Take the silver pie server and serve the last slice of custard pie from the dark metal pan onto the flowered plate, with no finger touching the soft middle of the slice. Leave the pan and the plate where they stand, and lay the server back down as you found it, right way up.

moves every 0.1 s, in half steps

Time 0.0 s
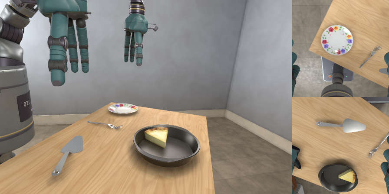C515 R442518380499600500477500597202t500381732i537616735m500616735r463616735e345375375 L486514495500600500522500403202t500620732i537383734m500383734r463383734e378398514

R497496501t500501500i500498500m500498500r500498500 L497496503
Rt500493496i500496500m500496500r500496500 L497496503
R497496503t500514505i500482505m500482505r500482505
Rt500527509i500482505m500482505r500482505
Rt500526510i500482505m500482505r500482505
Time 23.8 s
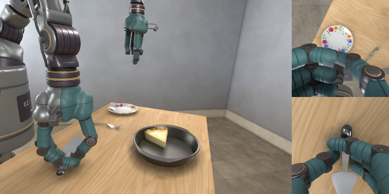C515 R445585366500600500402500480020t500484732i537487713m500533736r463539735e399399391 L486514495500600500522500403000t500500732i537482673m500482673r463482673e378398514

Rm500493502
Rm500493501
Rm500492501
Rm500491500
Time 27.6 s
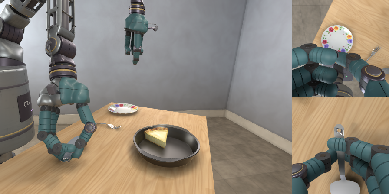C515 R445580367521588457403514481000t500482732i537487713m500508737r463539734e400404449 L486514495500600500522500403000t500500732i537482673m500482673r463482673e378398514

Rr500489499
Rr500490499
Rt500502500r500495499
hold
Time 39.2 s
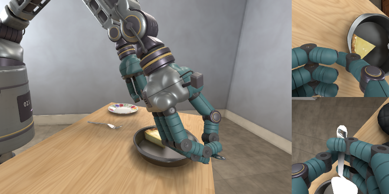C515 R539561345551583478418539458000t500483732i537486712m500508737r463501727e415415398 L506560438544587479518468407000t500500732i537482673m500482673r463482673e389411490

hold
R497500503496500494500 L500516489
R496504505494502489500 L506536476500502500500
R494512513489502486500 L509548471500504500500
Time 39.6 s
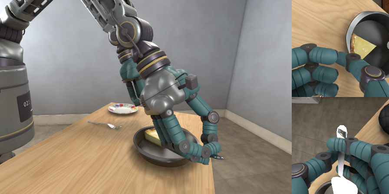C515 R539562345554581476419541457000t500483732i537486712m500508737r463501727e415415399 L507564435544587479517469407000t500500732i537482673m500482673r463482673e391415488

R493516516484502486500 L507548475
R491516520484502491500 L503544484
R492512518485502495500 L500540491
R493508515486502496500 L500532489
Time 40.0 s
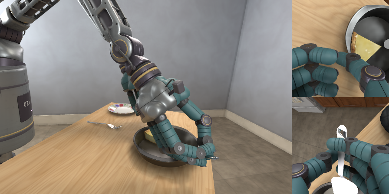C515 R538566349560572466423542453000t500483732i537486712m500508737r463501727e419418411 L509576431543588478516469406000t500500732i537482673m500482673r463482673e395423484

R494506513490500498500 L501528487499500497500
R495502506494500499500 L501514483
Ri500501501r500501501 L502504481
L504496482
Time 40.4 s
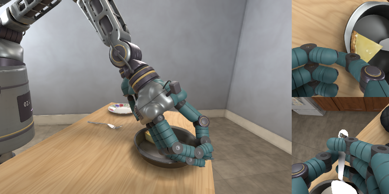C515 R538567349561570463423541451000t500483732i537486712m500508737r463501727e420421418 L510579427544587478516468407000t500499731i537482673m500482673r463482673e397427481

Rr500502501 L503496484t500501501
L502496486
L501496487
Rr500499500 L500496491t500502501
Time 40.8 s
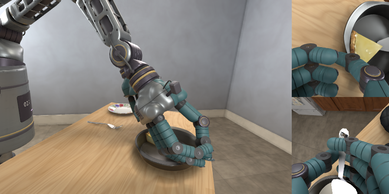C515 R538567349561571463423541451000t500483732i537486713m500508737r463503727e420421418 L511579424544587478516468407000t500499731i537482673m500482673r463482673e397428478

R497494503r500499499
Lt500503501
Rr500498499
Rr500498499 Lt500503502
R497496501r500497499
hold
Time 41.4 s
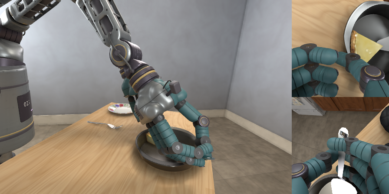C515 R538567349561571463423541451000t500483732i537486713m500508737r463500726e420421418 L511579424544587478516468407000t500500732i537482673m500482673r463482673e397428478

R495494502
Rr500500499 Lt500502501
Rr500501500
Rr500503501
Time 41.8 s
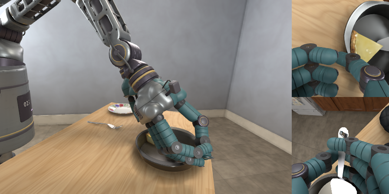C515 R538567349561571463423541451000t500483732i537486713m500508737r463501726e420420418 L511579424544587478516468407000t500500732i537482673m500482673r463482673e397428478

Rr500503502
Rr500503502 Lt500502500
Rr500501501
Rr500499500
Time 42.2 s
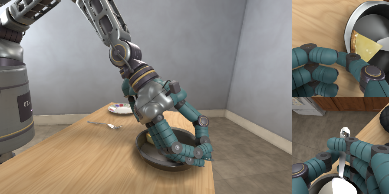C515 R538567349561571463423541451000t500483732i537486713m500508737r463503728e420420418 L511579424544587478516468407000t500500732i537482673m500482673r463482673e397428478

R499492508r500498499 L495498506
R498492514502498501500 L494498513
R495494520504498502500 L492496518t500501500
R492496518505500502500r500498498 L493494516t500499500
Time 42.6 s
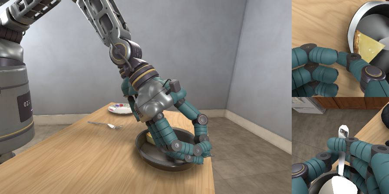C515 R538567352560571465423541451000t500483732i537486713m500508737r463502728e419419418 L510580426544587478516468406000t500502732i537482673m500482673r463482673e397427479

R494500517506500501500r500497498 L493494516
R495502515506500501500i500501500 L493496516
R494504508507500503500r500496498
R495504506509500504500i500502500r500496498
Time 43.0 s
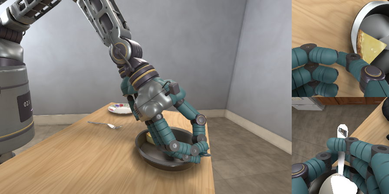C515 R537568354559574468422542454000t500483732i537486712m500508737r463502727e419419416 L509579428544587478516468407000t500500732i537482673m500482673r463482673e397426481

R496506505510498502500r500496498
R497506507510498502500i500503502
R495506506508500501500
R495502511508500501500
